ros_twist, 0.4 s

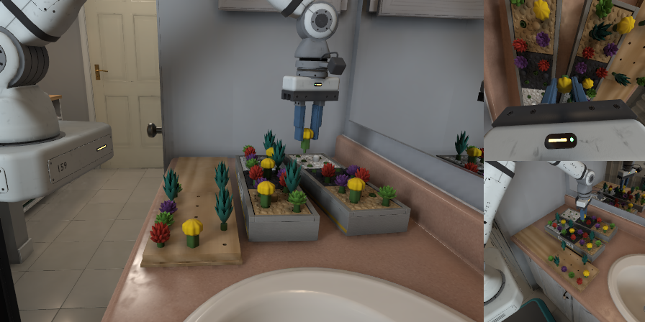R 653 84 158, -1 0 -100, -88 -47 1, 28. Base. Camera 577 -630 302, -8 96 -28, 100 9 2

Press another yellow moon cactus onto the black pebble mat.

twist: {linear: {x: 0.150, y: 0.107, z: -0.046}, angular: {x: -0.01, y: 0.00, z: -0.45}}
gripper: {position: 0.001}
cmd_vel: {linear: {x: 0.000, y: 0.000}, angular: {z: 0.000}}
